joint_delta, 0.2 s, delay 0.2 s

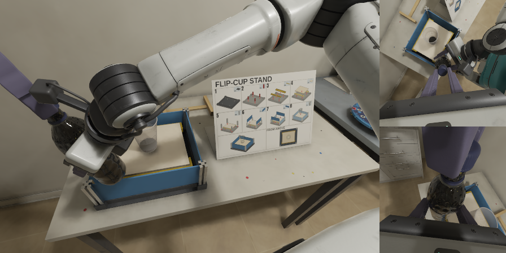R joints 114 18 -106 116 -109 52 -125, 453 84 1034, 45 43 -78, 79 -61 12, 68. L joints 151 23 -130 89 -31 79 162, 436 99 1194, 4 -18 -98, -88 -46 5, 30. Torso joints 374. Base. Head -23 43. Camera 147 -32 1349, 68 -28 -68, -39 -92 0

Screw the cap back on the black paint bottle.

R502500501500503501499494 L504494483515507477495472 B500500500
